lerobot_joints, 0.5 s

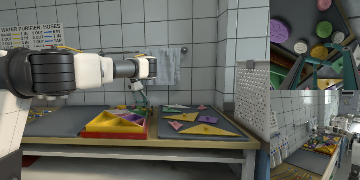R joints 94 38 -88 51 -106 91 -93, 726 -377 19, 6 -23 -97, 26 -93 24, 81, tips 0 53 155, 38 22 200, -38 22 200. Torso joints 303. Base. Camera -361 -464 324, 98 13 -15, 12 -99 -4
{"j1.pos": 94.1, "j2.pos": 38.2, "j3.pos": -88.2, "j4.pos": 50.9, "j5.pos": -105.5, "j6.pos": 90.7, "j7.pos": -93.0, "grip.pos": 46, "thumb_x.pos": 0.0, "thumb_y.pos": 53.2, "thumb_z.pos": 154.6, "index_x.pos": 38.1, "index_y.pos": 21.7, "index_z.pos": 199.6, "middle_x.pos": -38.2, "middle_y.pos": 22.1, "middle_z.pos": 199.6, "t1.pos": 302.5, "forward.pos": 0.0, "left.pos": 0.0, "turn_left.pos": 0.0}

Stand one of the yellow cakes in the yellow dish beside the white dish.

{"j1.pos": 96.4, "j2.pos": 38.3, "j3.pos": -87.9, "j4.pos": 51.3, "j5.pos": -105.2, "j6.pos": 93.1, "j7.pos": -93.3, "grip.pos": 38, "thumb_x.pos": 0.0, "thumb_y.pos": 52.9, "thumb_z.pos": 154.8, "index_x.pos": 28.7, "index_y.pos": 19.9, "index_z.pos": 198.6, "middle_x.pos": -28.0, "middle_y.pos": 21.2, "middle_z.pos": 198.6, "t1.pos": 302.6, "forward.pos": 0.0, "left.pos": -0.1, "turn_left.pos": 0.0}
